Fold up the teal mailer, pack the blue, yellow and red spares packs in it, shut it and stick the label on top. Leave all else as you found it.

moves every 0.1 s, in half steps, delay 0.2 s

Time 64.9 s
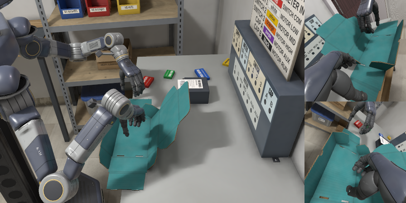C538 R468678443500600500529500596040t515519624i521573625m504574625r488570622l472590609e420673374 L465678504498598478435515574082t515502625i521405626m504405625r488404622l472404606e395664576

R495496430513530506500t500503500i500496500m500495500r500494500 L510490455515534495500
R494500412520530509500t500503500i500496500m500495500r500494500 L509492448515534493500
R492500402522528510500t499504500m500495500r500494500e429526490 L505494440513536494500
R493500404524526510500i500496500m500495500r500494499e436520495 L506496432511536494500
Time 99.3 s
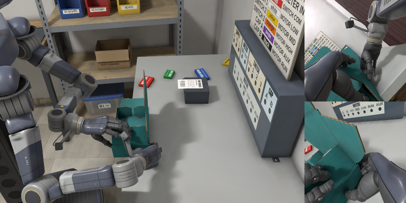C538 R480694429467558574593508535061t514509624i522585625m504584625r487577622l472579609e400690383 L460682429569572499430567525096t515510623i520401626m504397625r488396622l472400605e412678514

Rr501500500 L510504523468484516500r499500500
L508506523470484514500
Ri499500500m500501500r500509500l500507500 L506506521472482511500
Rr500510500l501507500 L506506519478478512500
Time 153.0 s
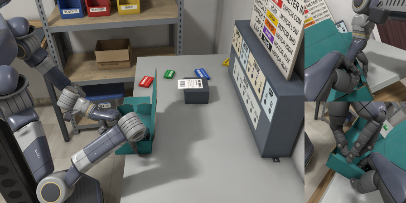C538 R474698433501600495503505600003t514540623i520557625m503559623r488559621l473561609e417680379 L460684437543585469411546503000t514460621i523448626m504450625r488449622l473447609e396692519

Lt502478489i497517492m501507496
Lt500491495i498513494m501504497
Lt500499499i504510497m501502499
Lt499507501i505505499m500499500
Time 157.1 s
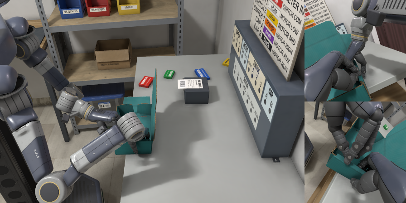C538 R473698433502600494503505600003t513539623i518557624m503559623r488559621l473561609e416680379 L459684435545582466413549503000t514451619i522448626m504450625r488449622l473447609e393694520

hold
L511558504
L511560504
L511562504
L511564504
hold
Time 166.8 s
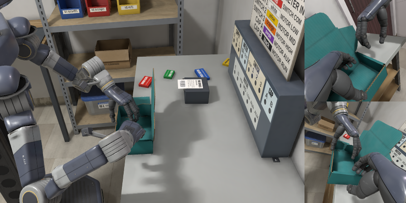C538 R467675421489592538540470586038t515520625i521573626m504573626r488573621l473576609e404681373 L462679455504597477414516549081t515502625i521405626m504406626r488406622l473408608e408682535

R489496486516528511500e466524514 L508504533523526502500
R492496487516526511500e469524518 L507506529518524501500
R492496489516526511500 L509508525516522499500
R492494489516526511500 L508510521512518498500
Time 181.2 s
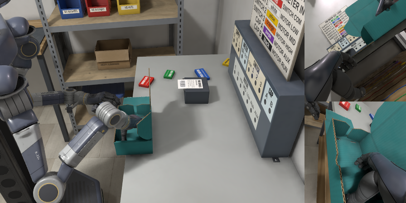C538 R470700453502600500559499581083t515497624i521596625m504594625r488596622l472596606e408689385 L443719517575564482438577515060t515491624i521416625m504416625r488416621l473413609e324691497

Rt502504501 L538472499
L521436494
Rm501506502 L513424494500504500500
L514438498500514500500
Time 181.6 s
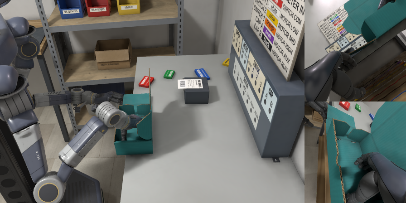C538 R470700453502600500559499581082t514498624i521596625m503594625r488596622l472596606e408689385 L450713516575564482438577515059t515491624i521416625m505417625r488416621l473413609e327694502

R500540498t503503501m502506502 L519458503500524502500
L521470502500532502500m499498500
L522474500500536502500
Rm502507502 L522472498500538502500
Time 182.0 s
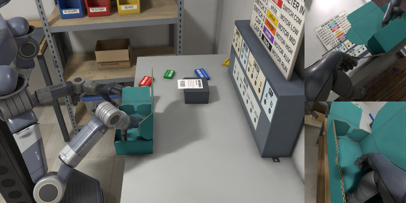C538 R470700453502600500559499581082t515498624i521596625m504594625r488596622l472596606e408689385 L453702516571564471441577525059t515491624i521417625m504416625r488416621l473413609e334699509

Rt502504501 L522470496500538502500
L523466494500538500500m501501500
L523464490498538500500i500498500
L522464488498536502500
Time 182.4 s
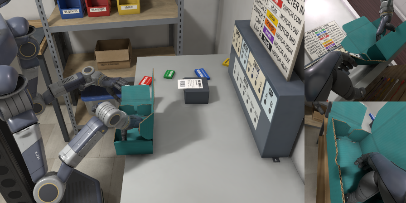C538 R470700453502600500559499581082t515498624i521596625m504595625r488596622l472596606e408689385 L457695514559564452451577541059t515491624i521417625m504415625r488416621l473413609e351703520

Rm501508502 L522466486500536502500
L523468484502536500500
Rt501504501 L523468484502536502500
L523468482505536503500i500498500
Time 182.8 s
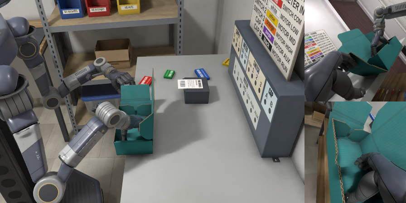C538 R470700453502600500559499581082t515498624i521596625m504594625r488596622l472596606e408689385 L460687511544565437464576553059t515491624i521417625m504416625r488416621l473413609e367702531

L521470480507536505500
Rm501509502 L516472479509534504500
L512478467507528503500
L510486445502522502500
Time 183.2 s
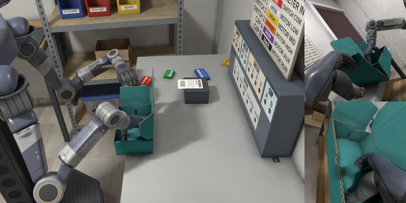C538 R470700453502600500559498581082t515498625i521596625m504594625r488596622l472596606e408689385 L463681507524569431478573565059t515491624i521417625m504416625r488416621l473413609e383696540

Rm501510501 L509496427500516500500i500498500
L509506415502510500500i500498500
L511518425506508501500
Rm501510501 L513528449509508503500
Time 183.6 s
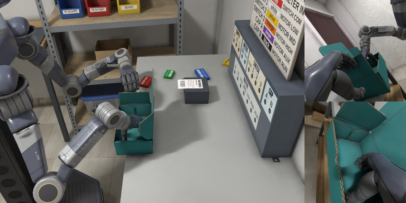C538 R470700453502600500559498581082t515498625i521596625m504594626r488596622l472596606e408689385 L465679492514570430486571569059t515491624i521417625m504416625r488416621l473413609e389694538

Rt501504501 L523536471509506503500
Rm501510501 L540538487511504502500
L542530495508504501500i500501500
L524514498m499500500
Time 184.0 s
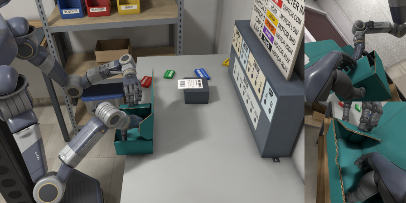C538 R470700453502600500559499581082t515499625i521596625m504595626r488596622l472596606e408689385 L468685485510574433489567573061t515491624i521415625m505416625r488416621l473413609e392693537

Rm501511500 Lm499501500
Rt500504500 Li500501500
Lt500499500
R498540500 L506506499509500503500i500505500m500500501r500505500l500505500
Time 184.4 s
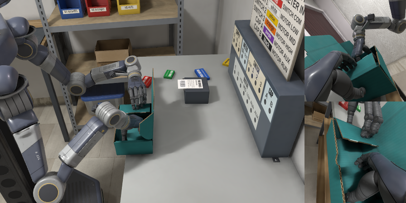C538 R470700453502600500559499581081t515499625i521596625m504595625r488596622l472596606e408689385 L472687485509576435490565575061t515491624i521415625m504415625r488416621l473413609e397690538

L508512497521502504500
L508516497527502503500t500494500i500502500m500502500
Rm501510501 L507518495529500503500t500492500i500502500
Rt500503501 L505516495527500503500t500492500i500503500m500503499r500502500l500502500
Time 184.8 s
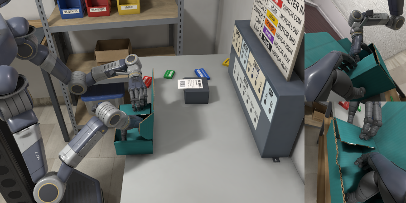C538 R470700453502600500559499580082t515499624i521596625m504596625r488596622l472596606e408689385 L472689485507583445490555583058t515489624i521418625m504415626r488420621l473418609e399688538

L504518497525500504500t500494500i500504500m500504500r500503500l500503500e514488510
L504518497523500504500t500495500i500505500r500501500
L502518498523500504500t500495500i500505500m500504500r500501500l499503500
L502518500523500504500t500495500i500505500m500504500r500502500l499503500
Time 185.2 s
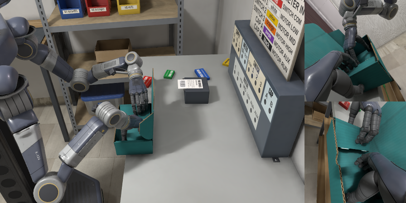C538 R470700453502600500559499580082t515499624i521596625m504595625r488596622l472596606e408689385 L473692485505592460489540591048t515482624i521420625m504419625r488422621l473421609e402686540

Rt500502500 L502518502523500504500m500504500l500504500
L502518502521500504500t500496499i500504499m500504499r500503500l500504500
L500516502521500504500t500495499i500504500m500504500r500501500l500504500
Rm501511502 L501514504523500502500i500504500
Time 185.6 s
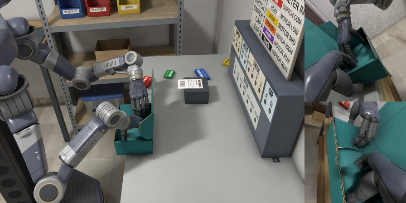C538 R470700453502600500559499580082t515499624i521596625m504595625r488596622l472596606e408689385 L472696486503597478488522597038t515477624i521425625m504423625r488423621l473425609e405683540

L501512504523500502500t500496499i500504500m500503500r500501500l500502500
L503508506519500503500t500495499i500505499m500504499l500502500
R498540500499498504500t500502501 L503506504513500504500t500494499i500505499l500503500
L503506504509500503500t500494499i500505499m500504500r500501500
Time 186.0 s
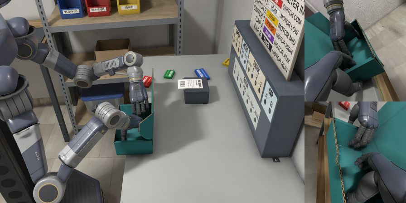C538 R470700453502600501559498581082t515499624i521596625m504595626r488596622l472596606e408689385 L472698487501600494488506599029t515472623i521429625m504427625r488424621l472428609e408680540

Lt500495499i500505499l500501500
Lt501494499i500507499m500505500r500501500l500501500
Rm500511500 L502502502t501493498i499508499r500502500
Lt501491498i499508499m500506499
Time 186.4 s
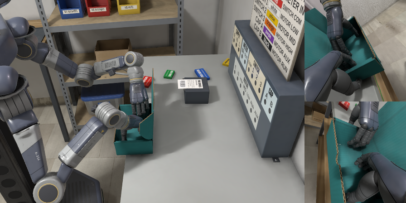C538 R470700453502600500559498580081t515499625i521596625m504596626r488596622l472596606e408689385 L472698487500600497488503599024t515468623i521430625m504428625r488425621l472429609e409679540

Lt501490497i500509498m500506498r500502500
Rt500501500 Lt501488497i500509498m500507499r500502500l500501500
Lt501487496i500510498m500507499r500502500
Lt501486496r500502500l500501500
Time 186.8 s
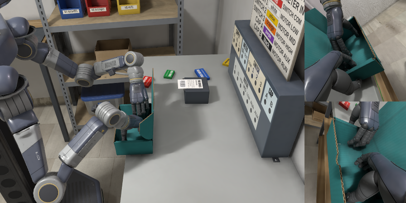C538 R470700453502600500559499581082t515499624i521596625m504595625r488596622l472596606e408689385 L472698487500600497488503599022t515468623i521432625m504430625r488428621l472430609e409679540

Rt501501501m501511501 L505504503t502484495i499511498m501508498r500502500
L507506505504502501500t502482494i499512497r500502500l500501500
Rt501500501 L507506505506502501500i499513496m500509497r500503499
L505506505506500501500t501481493i500514496l500501500
L505506507506498501500t501480492l500501500
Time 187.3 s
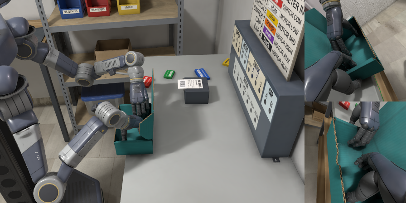C538 R470700453502600500559499581081t515499625i521596625m504595625r488596622l472596606e408689385 L472698487500600499489501599021t516467623i521432625m504430625r488428622l472431609e409679540

Ri500498501m501504501 L505506507506498501500t501479492i500514496m500509497r500502500
Rt500505500i500496501m500499500 Lt502478491i499515496m501510497l500502500
Rt500511501i500493501m500497500 L506508509504498501500
Rt501517501i500491501m500495501 Lt502476490i499516495r500503500
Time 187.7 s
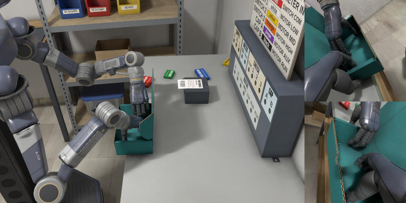C538 R470700453502600500559499581081t515499625i521594626m504595625r488596622l472596606e409689385 L472698487500600502489498599020t516467623i521432625m504430625r488429621l473432609e410678540

Rt501515501i500493501m501496501 L505508507504498501500
Rt501513501i500494501m501497501 Lt501476489i499516495m500510497r500503499l500502500
Rt501511501i500495501 L505506505t501475489i499517495m500510497r500504499
Rt501510501i500495500 Lt501475488l500503500
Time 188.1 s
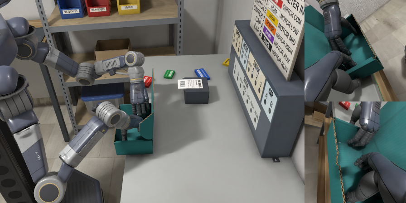C538 R470700453501600500559499581081t515499625i521594626m503595625r488596622l472596606e409689385 L472698488500600504489496599015t517464622i521435624m505433624r488431621l473433609e410678540

Rt501509501i500496500m501498501
Lt501476489i499513496m500507499r500502500
Rt501508501i500498501m501499501 Lt501478490m500506499r500502500l500502500
Rt501505501i500500501m501500501 Li500513496r500502500
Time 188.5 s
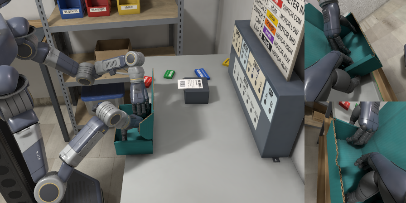C538 R470700453502600500559499581081t514497625i521593626m503594625r488596622l472596606e409689385 L472698489499600504488496599005t517459621i521441623m504438623r488434620l473435609e410678540

Rt501504501 Lt501476489i500514495m500508498r500502500
Lr500502500l500502499
Rt501507501i501498500
Rt501512501i501496500m501498500
Rt501515501i501494500m501497500 Lt501475487r500503499l501501500
Rt501513501i501495500
Rt501511501i501496501m500498501
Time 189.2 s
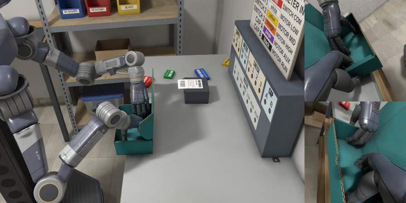C538 R470700453501600500559499581081t514498624i520593625m504594624r488596622l472596606e409689385 L472698489499600505488495599004t517460622i521441624m504439624r488437621l473436609e410677540

Rt501508501i501498501m500499501
Rt501505501i501499500
Rt501503501i501500500m500500501 L504508497
L504512497
Rt501502500 L504516497
Rt501503500 L504522497t500475487
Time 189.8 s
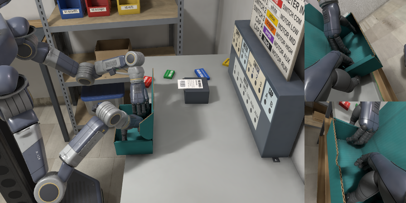C538 R470700453501600500559499581081t514498625i520593626m504594625r488596622l472596606e409689385 L472698489500600504489496599004t517460622i521441624m504439624r488437621l473436609e410678540

Rt501505500i501499500 L504526497
Rt501504501i501500500 L504530497t503475487i499514494r500502500l500501500
R500540498t501503501 L504532497
R500542498i501500500
